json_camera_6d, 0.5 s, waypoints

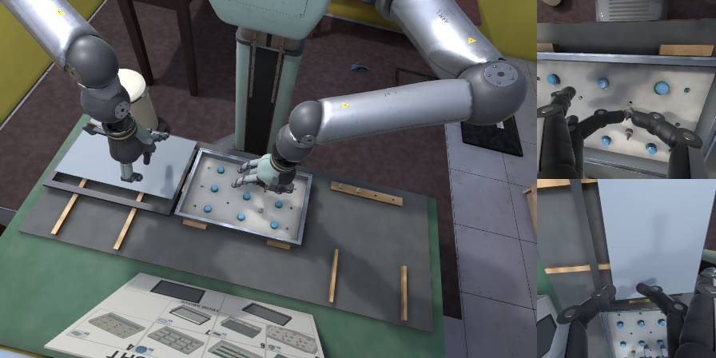R -307 -28 731, -10 47 88, 21 -85 48, 28, tips 0 -24 145, 23 101 131, 0 22 147, -23 101 131. L -8 22 806, -26 41 87, 93 35 12, 8, tips 0 15 129, 23 -78 145, 0 -10 131, -23 -79 145. Base. Camera 1608, 11 -47 -88
{"right": {"position": [-0.307, -0.028, 0.731], "rotation": [-0.972, -0.236, 0.012, 0.213, -0.852, 0.477], "gripper": 0.028, "thumb": [0.000, -0.024, 0.145], "index": [0.023, 0.101, 0.131], "middle": [0.000, 0.022, 0.147], "ring": [-0.023, 0.101, 0.131]}, "left": {"position": [-0.008, 0.022, 0.806], "rotation": [0.257, -0.843, 0.473, 0.930, 0.348, 0.115], "gripper": 0.008, "thumb": [0.000, 0.015, 0.129], "index": [0.023, -0.078, 0.145], "middle": [0.000, -0.010, 0.131], "ring": [-0.023, -0.079, 0.145]}, "base": [0.000, 0.000, 0.000]}

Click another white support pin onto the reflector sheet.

{"right": {"position": [-0.307, -0.028, 0.731], "rotation": [-0.972, -0.237, 0.011, 0.213, -0.853, 0.477], "gripper": 0.028, "thumb": [0.000, -0.024, 0.145], "index": [0.023, 0.103, 0.128], "middle": [0.000, 0.022, 0.147], "ring": [-0.023, 0.103, 0.128]}, "left": {"position": [-0.010, 0.032, 0.828], "rotation": [0.258, -0.844, 0.470, 0.932, 0.346, 0.110], "gripper": 0.000, "thumb": [0.000, 0.009, 0.125], "index": [0.023, -0.078, 0.145], "middle": [0.000, 0.001, 0.124], "ring": [-0.023, -0.079, 0.145]}, "base": [0.000, 0.000, 0.000]}
